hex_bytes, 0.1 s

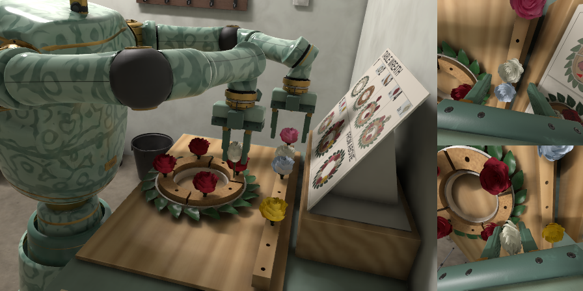R 55 379 729, -3 99 -13, 96 -1 -26, 32. L 205 386 876, -3 99 -12, 97 0 -26, 70. Base. Camera 523, 2 44 90, 100 -5 0

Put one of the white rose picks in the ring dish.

82B7E4846800800800BA38008008008008008005D2800800800
